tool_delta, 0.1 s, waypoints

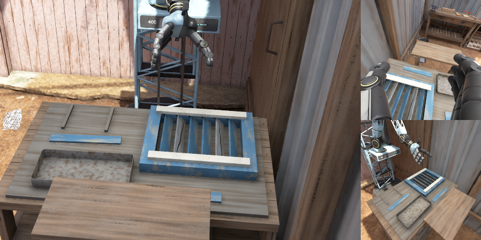R 37 743 1336, 8 42 -90, -99 -8 -12, 145, tips 0 -86 177, 30 83 179, 0 83 179, -30 83 179. Camera 1866, 2 59 81, 100 -4 0

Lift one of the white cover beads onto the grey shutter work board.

R457477490504475480484t500509499i500490499m500490499r500490499
